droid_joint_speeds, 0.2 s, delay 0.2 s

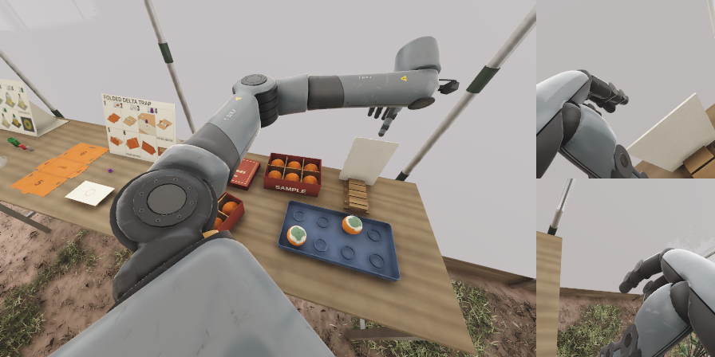R joints 101 98 -70 126 92 -78 55, 524 -243 469, 0 0 -100, 100 -1 0, 43, tips 17 6 124, 27 86 125, 6 44 75, -13 40 67. L joints 82 52 -67 82 59 -83 73, 732 203 327, -2 -2 -100, -90 -44 2, 96, tips 17 11 122, 29 -103 124, 6 -107 125, -18 -106 121. Torso joints 737. Base. Head 48 48. Camera 103 59 640, 45 50 -74, 74 -67 0

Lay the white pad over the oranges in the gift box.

[0.00, 0.00, 0.00, 0.00, 0.00, 0.00, 0.00, 0.55, 0.000, 0.000, 0.000, 0.000, 0.000, 0.000, 0.000, 0.000, 0.000, 0.000, 0.000, 0.000, 0.00, -0.12, -0.03, -0.19, -0.03, 0.07, -0.04, 0.34, 0.000, -0.022, 0.004, -0.004, 0.031, 0.005, 0.000, 0.035, 0.000, 0.003, 0.035, 0.000, 0.000, 0.000, 0.000, 0.00, 0.00, 0.00]
